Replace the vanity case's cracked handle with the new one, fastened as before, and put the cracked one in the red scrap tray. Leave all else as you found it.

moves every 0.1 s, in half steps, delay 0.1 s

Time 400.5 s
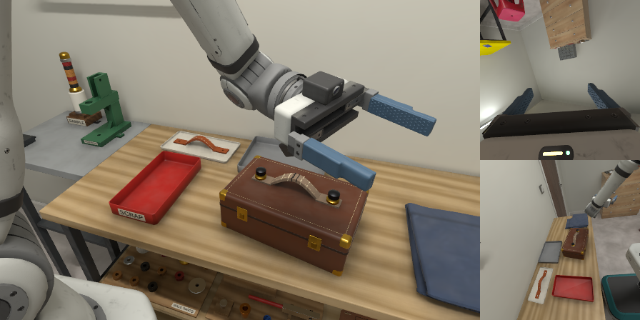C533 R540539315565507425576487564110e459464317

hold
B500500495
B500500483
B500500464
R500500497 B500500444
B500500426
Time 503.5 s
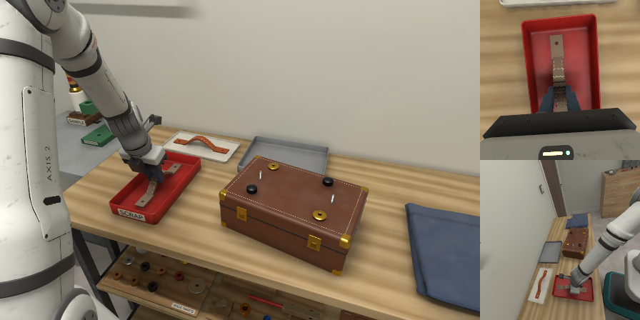C533 R436629422509596528595500468021e436503343

R499506497
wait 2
R501504498500500500525
R501498498
R501484498
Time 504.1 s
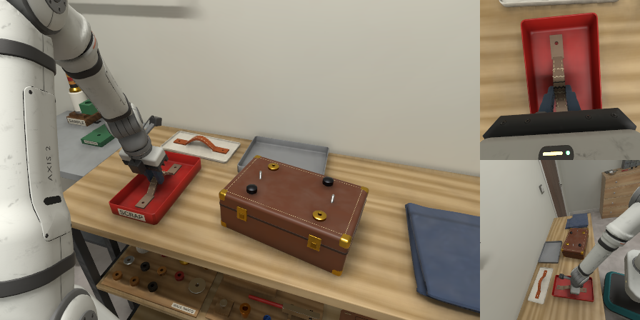C533 R436629422509595529595500468023e436503344

R502466501498498499500
R503452506497488501500
R507444513497478501500
R512446523495470502500
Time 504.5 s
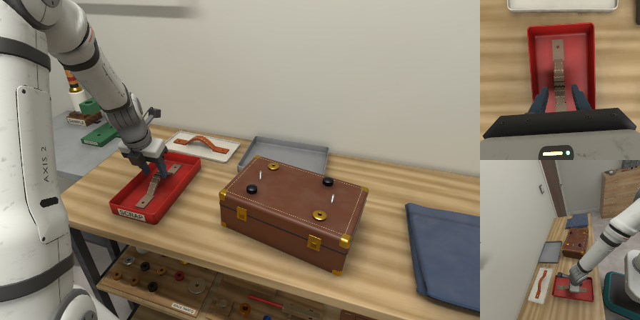C533 R437622422508596528596500473046e436501341

R518450533495464502500
R525462542495462502500
R529470546496460503500
R529478551497460501500
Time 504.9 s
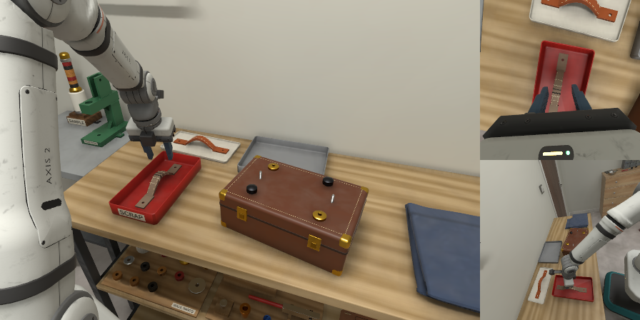C533 R441613429500597526600501498046e440500339

R532484553499462502500
R532492553499462502500
R532494553498460503500
R531498554501460503500
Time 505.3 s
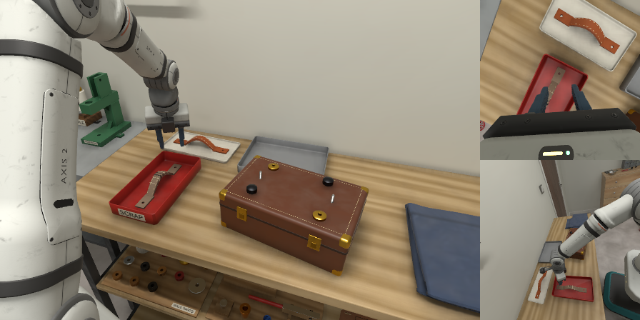C533 R447610440492597523597502525046e444505346

R533500555503462504500
R534504554503462504500
R534506554503462504500
R531508554504462505500
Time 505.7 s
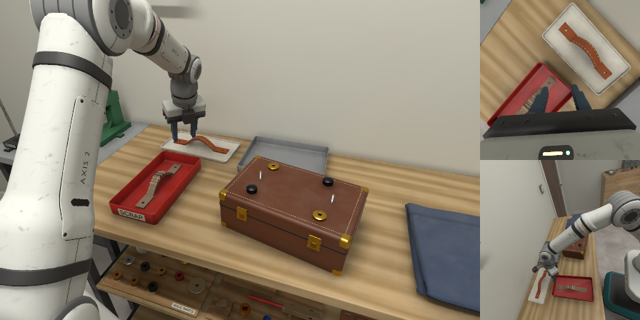C533 R454610451483596520586504551046e450512355

R532508553505462503500
R532510553507462504500
R532514553507462504500
R532516553508462507500
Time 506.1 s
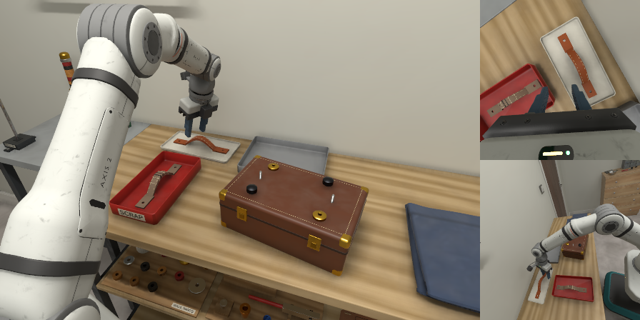C533 R460612462475595518568504573046e456523365

R531516552508462507500
R531518552509464505500
R528520548509468505500
R525524542507478504500
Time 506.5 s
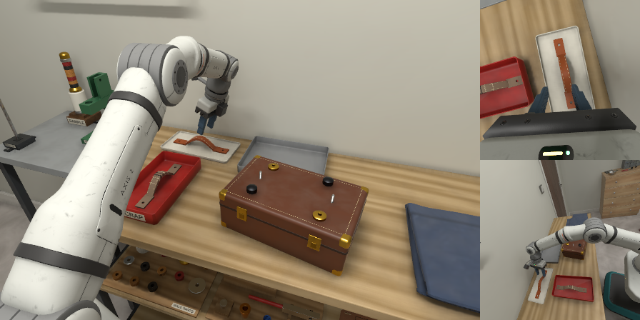C533 R467615473467593515546502589046e462538375

R520524530503488502500
R509514517
hold
R500498500
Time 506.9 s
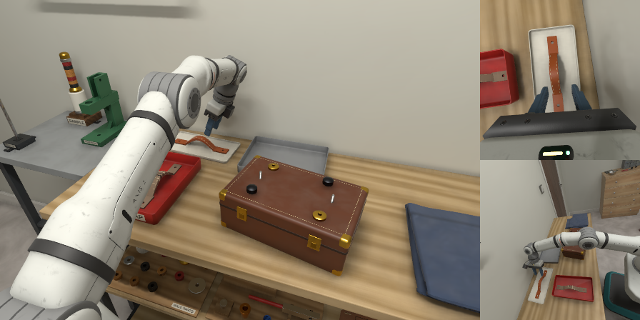C533 R470619478465592514539500592046e466552381

hold
hold
R481504501502498501500
R462512502
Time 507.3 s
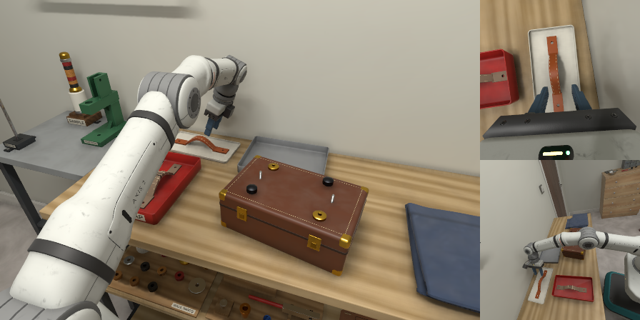C533 R470619478465592515539500592046e466552381

R458528502500498500500
R470538499500498500500
R485542498
R494534499
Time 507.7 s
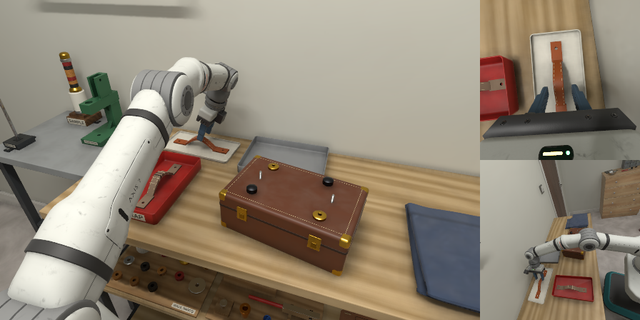C533 R463625479464592515538500593046e463551382

R498520499
hold
hold
hold
R500500500500500500460
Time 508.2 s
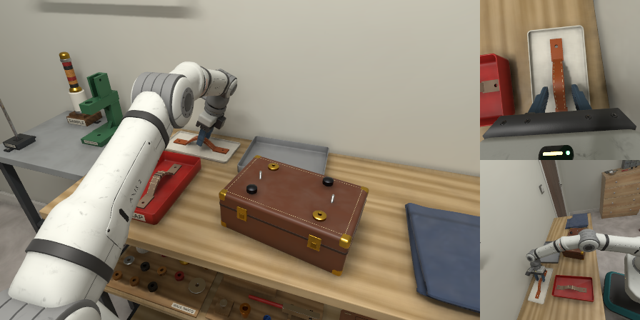C533 R462629479464592515537500593046e463553382

R500498500500500500460
R500498500500500500460
R501498498500500500460
R501500498500500500465
R500500500
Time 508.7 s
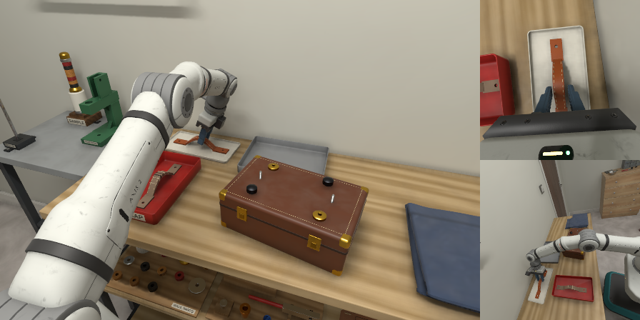C533 R462629479464592515537500593026e463552382

hold
hold
R498492499
R500476500
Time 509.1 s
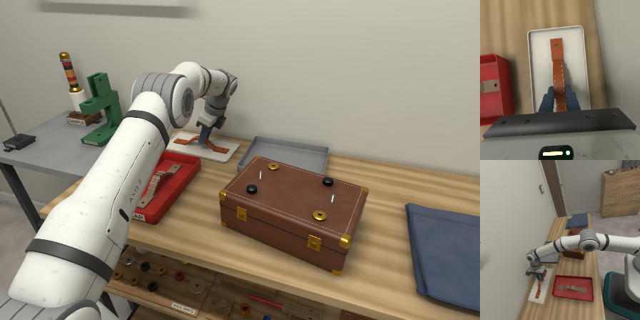C533 R463629479464592515537500593021e463553382

R508456491
R522438478
R538430457500502500500
R551432442500504500500
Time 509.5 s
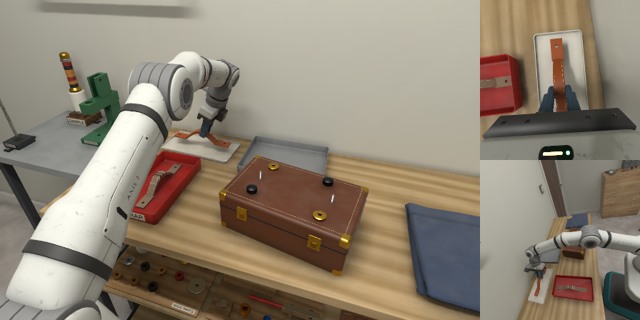C533 R465619476464592515538499593021e463547380

R563440430
R567448425498502499500
R570454425498504499500
R571458423
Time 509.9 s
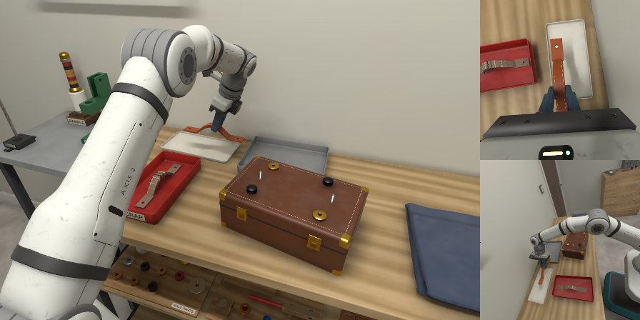C533 R478608461465592516540499592021e468532369

R573462419500504500500
R573466419
R571466418499504502500
R571468418
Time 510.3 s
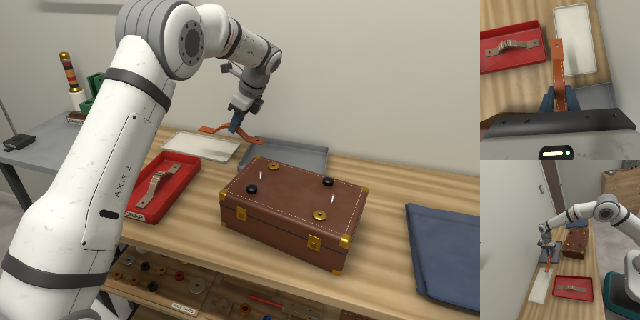C533 R493600445465592517542499591021e473520357

R573472419498504499500
R573474419
R573474419498504499500
R574476418
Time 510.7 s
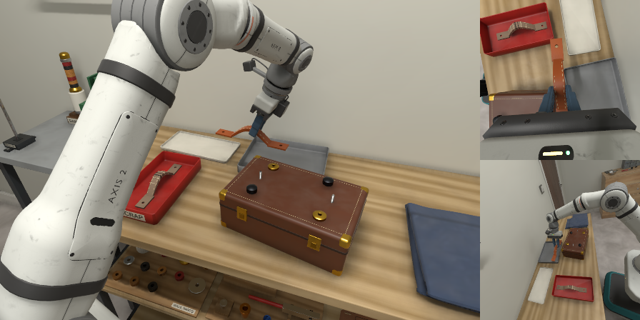C533 R508594429466592518545499589021e477514346

R574478418500504500500
R576480419500504500500
R575484416
R577486417499502502500
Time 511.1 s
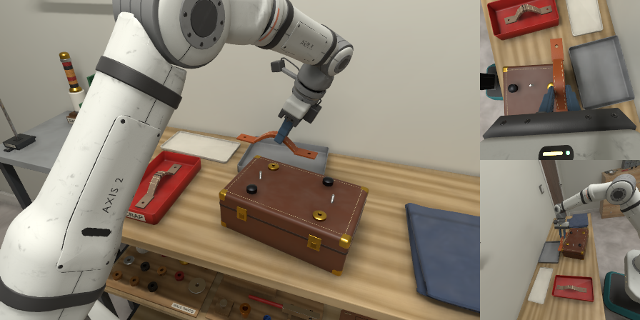C533 R524590412466592519547499588021e482510337

R574490418499504502500
R572494421
R559504432498502499500
R543514453
